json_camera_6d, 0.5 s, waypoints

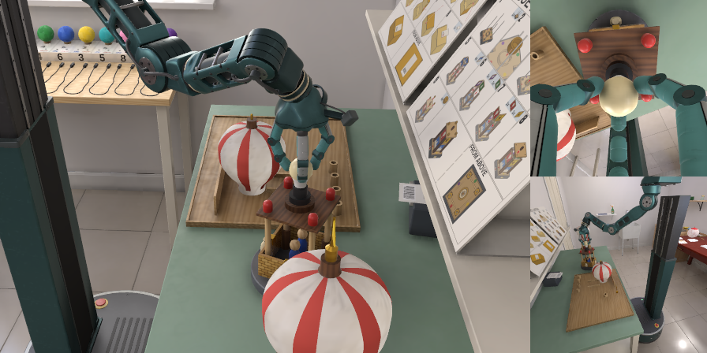R 66 -17 1079, 3 85 53, -87 29 -40, 37, tips 0 -26 152, 23 13 152, -24 14 152. Base. Camera 838, 1 -84 -54
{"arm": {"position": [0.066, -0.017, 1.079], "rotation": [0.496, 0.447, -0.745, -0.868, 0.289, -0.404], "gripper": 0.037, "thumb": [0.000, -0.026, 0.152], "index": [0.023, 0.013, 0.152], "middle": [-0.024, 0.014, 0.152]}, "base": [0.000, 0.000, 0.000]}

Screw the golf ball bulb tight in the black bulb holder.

{"arm": {"position": [0.067, -0.016, 1.080], "rotation": [-0.289, 0.486, -0.825, -0.957, -0.138, 0.254], "gripper": 0.022, "thumb": [0.000, -0.015, 0.148], "index": [0.007, 0.004, 0.145], "middle": [-0.008, 0.004, 0.145]}, "base": [0.000, 0.000, 0.000]}
